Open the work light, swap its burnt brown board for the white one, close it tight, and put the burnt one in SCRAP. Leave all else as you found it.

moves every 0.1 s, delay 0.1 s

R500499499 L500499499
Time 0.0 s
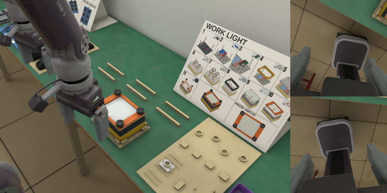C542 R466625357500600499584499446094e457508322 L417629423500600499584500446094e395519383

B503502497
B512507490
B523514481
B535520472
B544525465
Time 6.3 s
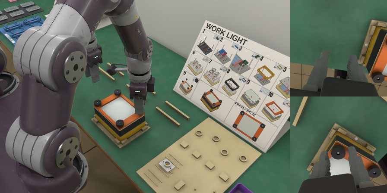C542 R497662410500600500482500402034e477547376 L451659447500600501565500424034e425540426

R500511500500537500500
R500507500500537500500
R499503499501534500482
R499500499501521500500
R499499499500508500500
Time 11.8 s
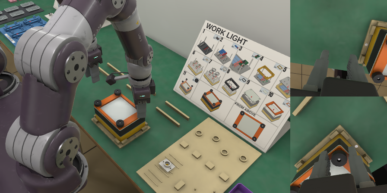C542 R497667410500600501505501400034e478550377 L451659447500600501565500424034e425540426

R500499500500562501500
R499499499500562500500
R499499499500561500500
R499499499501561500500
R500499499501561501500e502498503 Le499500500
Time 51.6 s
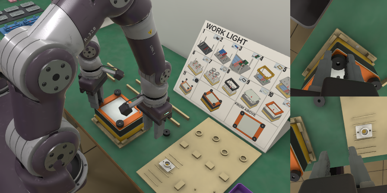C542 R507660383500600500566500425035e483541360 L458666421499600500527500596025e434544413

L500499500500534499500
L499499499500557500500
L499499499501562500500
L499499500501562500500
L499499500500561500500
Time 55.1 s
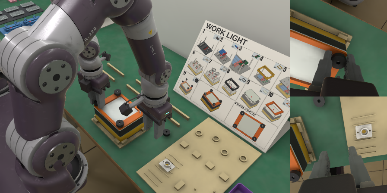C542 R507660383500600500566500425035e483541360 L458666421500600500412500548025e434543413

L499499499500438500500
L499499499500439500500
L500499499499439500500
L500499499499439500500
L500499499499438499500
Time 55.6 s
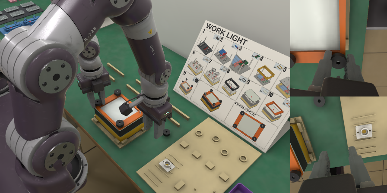C542 R507660383500600500566500425035e483541360 L458666421500600500426500433025e434543413

L500499499500438499500
L500499500499438500500
L500499500499439500500
L500499499500439500500
L500499499499438499500
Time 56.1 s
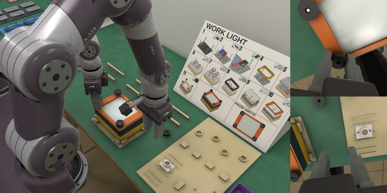C542 R507660383500600500566500425035e483541360 L458666421500600500517500402025e434543413

L500499499499438499500
L499499499499439500500
L499499499499439500500
L499499499500438499500
L499499500500438499500
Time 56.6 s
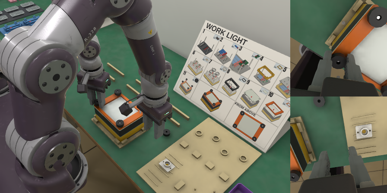C542 R507660383500600500566500425035e483541360 L458666421500600500596500473025e434543413

L499499500499439499500
L499499500500439499500
L499499499500438500500
L499499499500438500500
L499499499500439500500
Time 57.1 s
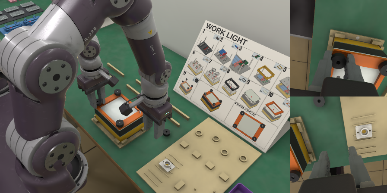C542 R507660383500600500566500425035e483541360 L458666421500600500566500575025e434543413

L499499499500447500510
L499499499500488500509
L499499500500534500500
L499500500500557500500
L499500500500561499500
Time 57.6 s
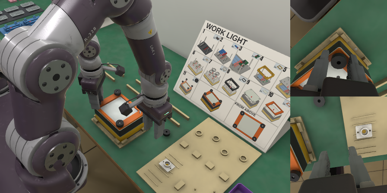C542 R507660383500600500566500425035e483541360 L458666420500600500529500596034e434543413

L499499499500562499500
L499499499501562500500
L500499500501562500500
L500500500500561500500
L499500500500561500500
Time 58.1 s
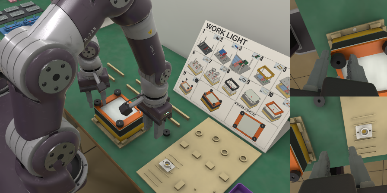C542 R507660383500600500566500425035e483541360 L458666420500600500599500515034e434543413

L499499500500561500500
L499499500501562500500
L499499499501562500500
L499499499501561500500
L499499500500561500500
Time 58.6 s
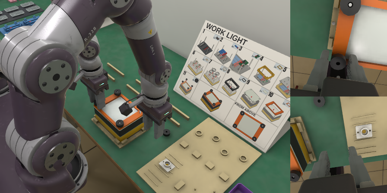C542 R507660383500600500566500425035e483541360 L458666421500600500557500418034e434543413

L499500500500562500500
L499500500501562500500
L499499499501561500500
L499499499501561500500
L499499499501561500500
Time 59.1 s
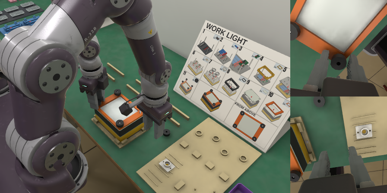C542 R507660383500600500566500425035e483541360 L458666421500600500450500413034e434543413

L499499500500561500500
L499499500500561500500
L499499500501562500500
L499499500501562500500
L499499499500561500500
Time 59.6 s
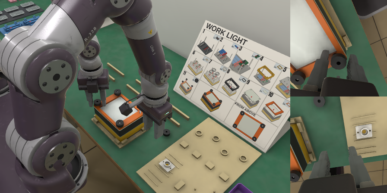C542 R507660383500600500566500425035e483541360 L458666421500600500400500507034e434543413

L499500499500561500500
L499500500500553500482
L499499500500512499500
L499499500500466499500
L500499499500443500500
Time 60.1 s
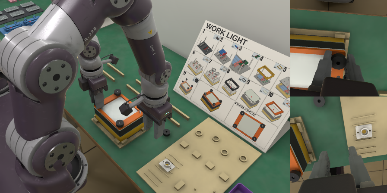C542 R507660383500600500566500425035e483541360 L458666421500600500439500579025e434543413

L500499499500438500500
L499499500500438500500
L499499500500438500500
L499499500500439500500
L499499499500439499500
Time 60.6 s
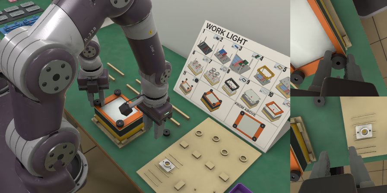C542 R507660383500600500566500425035e483541360 L458666421500600500402500482025e434543413

L499499499499439499500
L500499499499439500500
L500499500500438500500
L500499500500438500500
L499499499499438500500
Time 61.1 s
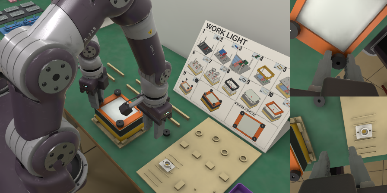C542 R507660383500600500566500425035e483541360 L458666421500600500484500401025e434543413

L499499499499439499500
L499499499500439500500
L499499499499439500500
L499499499499438499500
L499499500500438499500
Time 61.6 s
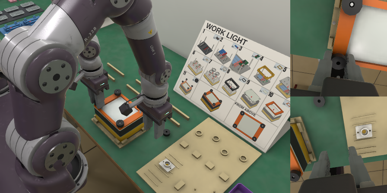C542 R507660383500600500566500425035e483541360 L458666421500600500575500434025e434543413

L499499500499439499500
L499499500499439499500
L499498500500438499500
L499498499500438500500
L499498499500439500500
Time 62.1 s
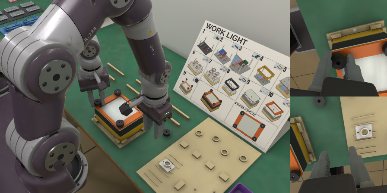C542 R507660383500600500566500425035e483541360 L458666421500600500592500539025e434543413

L499498500500439500500
L499497500500439500500
L500497499500443500500
L500498499500463500500
hold
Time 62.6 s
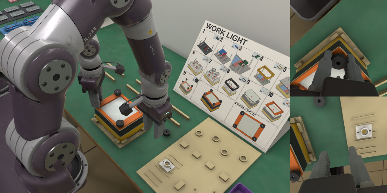C542 R507660383500600500566500425035e483541360 L458665420500600500500500600025e433542413

hold
hold
L499489504500520499500
R498499500 L500480509500539500500
R491498504 L501484519500547500500
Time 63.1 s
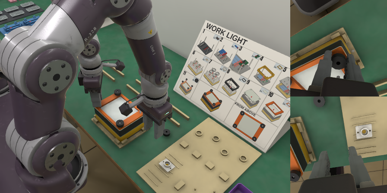C542 R507660383500600500566501425035e483541360 L458662422501600500513500599025e430540413

R481497509 L503494529501548500500
R470496515 L504499535501548500500
R462495518 L503499536501549500500
R458494520 L503500535501549500500
R458494519 L504503533501548500500
